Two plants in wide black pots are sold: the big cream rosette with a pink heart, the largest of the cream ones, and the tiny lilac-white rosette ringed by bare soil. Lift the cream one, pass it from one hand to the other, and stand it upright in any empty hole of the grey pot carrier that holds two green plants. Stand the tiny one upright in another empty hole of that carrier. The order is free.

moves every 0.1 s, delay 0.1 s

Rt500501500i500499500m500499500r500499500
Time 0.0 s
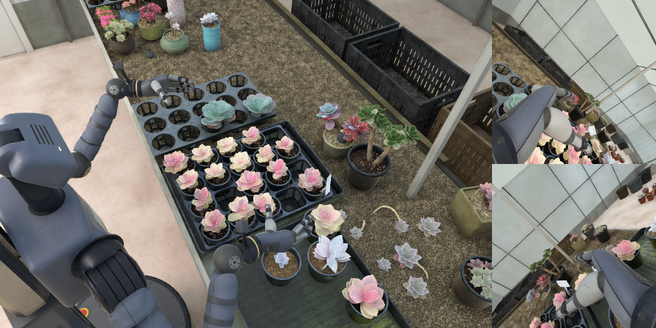C551 R534726395531522593595502468096t515488623i521606624m504606625r487607622l472604602e478758293 L449715508582505442442503419096t515512623i521394624m504394625r487393622l472396602e354768472

R500501501500501501500t500509501i500491501m500491500r500491500l500493504
R500502502501503502500t500511501i500487501m500488500r500488500l500491505
R501504503502506503500t500515501i500486501m500488500r500488500l501491504
R502506505502508505500t500513500i500488500m500488500r500488500l501490504
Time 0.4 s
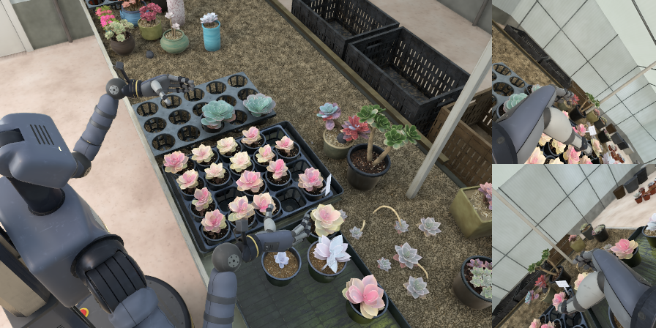C551 R534727396534522591593505464079t515499624i521593626m504595625r488595622l472596607e478761296 L449715508582505442442503418096t515512623i521394624m504394625r487393622l472396602e354768472

R502508507503511507500t500513500i500489500m500488500r500488500l500492503
R503509508504513508500t500513500i500489500m500488500r500488500l500487502
R503510509504514509500t500513500i500488500m500488500r500488500l500487500e505516539
R503510510504514509500t500510500i500488500m500488500r500488500l500490499e505513540
